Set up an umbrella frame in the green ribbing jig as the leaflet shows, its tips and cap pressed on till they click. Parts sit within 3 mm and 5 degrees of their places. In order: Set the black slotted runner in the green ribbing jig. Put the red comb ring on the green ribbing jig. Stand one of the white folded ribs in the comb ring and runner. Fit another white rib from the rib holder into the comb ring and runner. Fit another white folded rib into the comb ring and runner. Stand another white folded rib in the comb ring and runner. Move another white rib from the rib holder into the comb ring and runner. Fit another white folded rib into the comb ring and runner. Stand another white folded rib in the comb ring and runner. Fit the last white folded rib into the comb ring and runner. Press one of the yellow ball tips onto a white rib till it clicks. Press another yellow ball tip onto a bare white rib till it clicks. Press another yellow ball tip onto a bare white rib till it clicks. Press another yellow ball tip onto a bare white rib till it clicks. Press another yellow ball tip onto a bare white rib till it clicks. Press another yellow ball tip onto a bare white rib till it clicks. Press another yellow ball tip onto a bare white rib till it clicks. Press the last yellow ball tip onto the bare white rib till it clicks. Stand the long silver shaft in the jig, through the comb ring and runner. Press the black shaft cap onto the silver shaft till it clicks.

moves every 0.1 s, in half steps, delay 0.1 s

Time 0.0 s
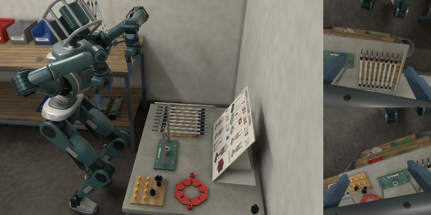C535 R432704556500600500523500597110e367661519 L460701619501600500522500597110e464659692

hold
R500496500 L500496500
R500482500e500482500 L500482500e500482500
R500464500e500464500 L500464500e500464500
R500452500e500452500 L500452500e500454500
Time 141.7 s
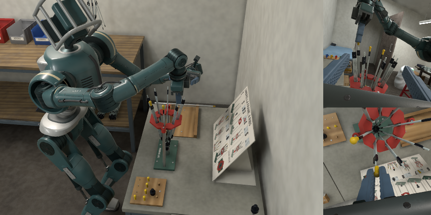C535 R513696536505598517514482597010e446662493 L516701589458478412410500543100e469736653

R498512499503500500500
R498514503
R498514503
R498510503
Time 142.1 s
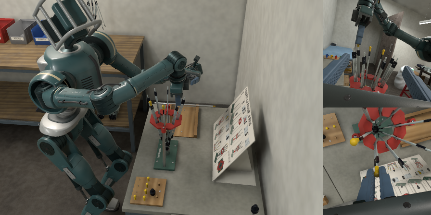C535 R512698536506598519514481597010e446663492 L516701589458478412410500543100e469736653

hold
hold
hold
R498514503
R496524505
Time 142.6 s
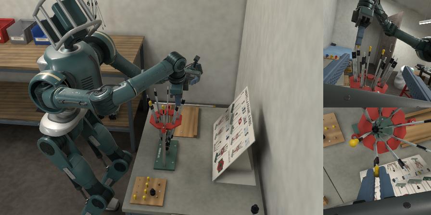C535 R512699537506598519514481597010e446663491 L516701589458478412410500543100e469736653

R498530506
R498532506499500502500
R498530506
hold
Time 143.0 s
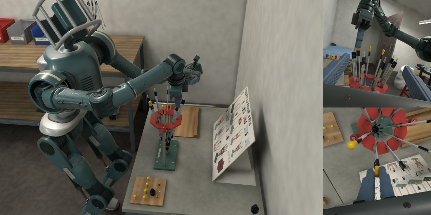C535 R512701537507598518514481597010e445665491 L516701589458478412410500543100e469736653

hold
hold
R499514502
R500504500e501490506
R500500500e500494503
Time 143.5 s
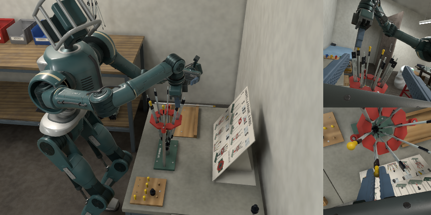C535 R512701537507598518514481597010e445665491 L516701589458478412410500543100e469736653

R500500500499500502510e500496503
R500502500500500500509
hold
hold
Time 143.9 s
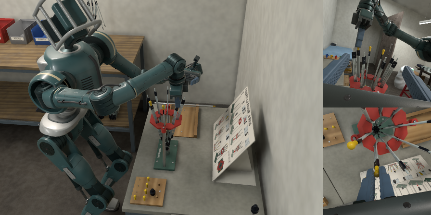C535 R512701537506598518514481597010e445663491 L516701589458478412410500543100e469736653

hold
R500500500
R498494496500500500505
R488466479
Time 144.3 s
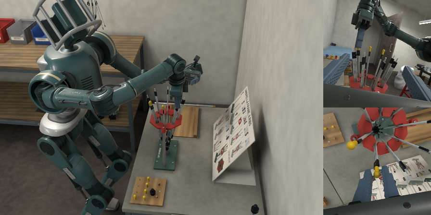C535 R512701537506598518514481597019e445663491 L516701589458478412410500543100e469736653

R474444457497500500500
R447464437496500499500
R423508429494500498500
R412540424494500498500
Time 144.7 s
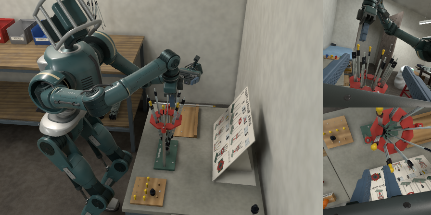C535 R506693530506598516514483598024e440660485 L516701589458478412410500543100e469736653

R415556426496500499500
R428572433494498501500
R439588438493498500500
R448600442493500500500e434538455
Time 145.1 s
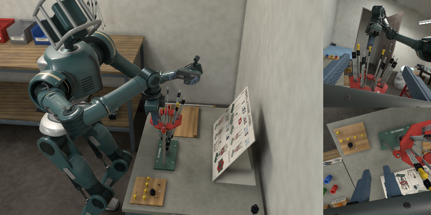C535 R487707513508599511513488598024e424667468 L516701589458478412410500543100e469736653

R456604448494500501500
R462606453496500499500
R466612455496500499500
R468612455494498498500
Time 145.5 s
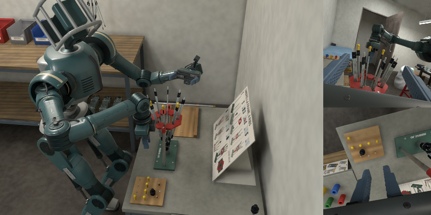C535 R479729502509599507514492599024e412676460 L516701589458478412410500543100e469736653

R468610455494498498500
R468610455494500498500
R467610457496500499500e469526492
R467610457496500499500
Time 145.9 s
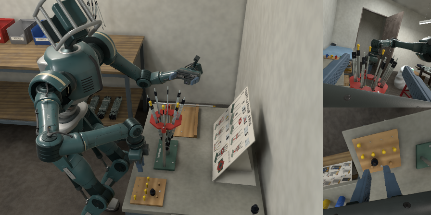C535 R472752492509600503513496599024e403685456 L516701589458478412410500543100e469736653

R469606458494500498500
R473592463494500498500
R481568472
R489536485
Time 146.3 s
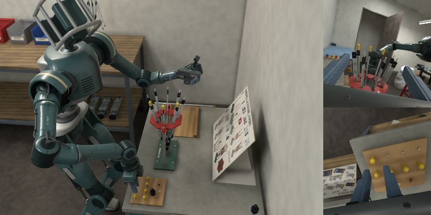C535 R466771485510599500513499599024e398690455 L516701589458478412410500543100e469736653

R496512495
hold
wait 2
R500512500
R502526501
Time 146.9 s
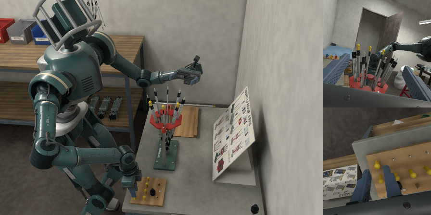C535 R465776483510599499513500599024e397691455 L516701589458478412410500543100e469736653

R502534501
R502530501
R500520500
hold
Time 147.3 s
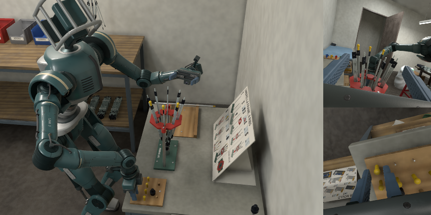C535 R465782483510599499513500599024e399694456 L516701589458478412410500543100e469736653

hold
R500500500500500500476
hold
hold
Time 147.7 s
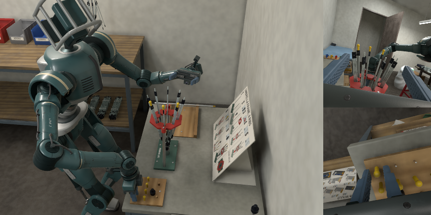C535 R465783483510599499513500599021e399694456 L516701589458478412410500543100e469736653

hold
hold
hold
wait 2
R500478500
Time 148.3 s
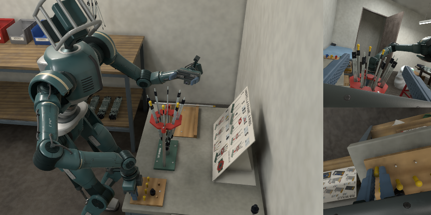C535 R465783483510599499513500599010e399694456 L516701589458478412410500543100e469736653

R500452503
R505418516500500497500
R511394530498500496500
R515378538499500494500
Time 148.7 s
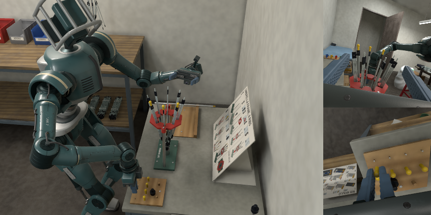C535 R466771485512599499513500599010e397691455 L516701589458478412410500543100e469736653

R516376543499500494500e504462498
R516378546499500494500e513460499
R518376547499500492500e522458504 Le502500501
R516376546500500493500
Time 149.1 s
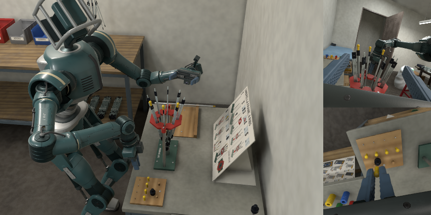C535 R469748493516599498513500599010e397683455 L516701589458478412410500543100e469735653

R516374546499500494500
R516376546499500494500
R518378547497500493500
R516382553500500493500e542442523
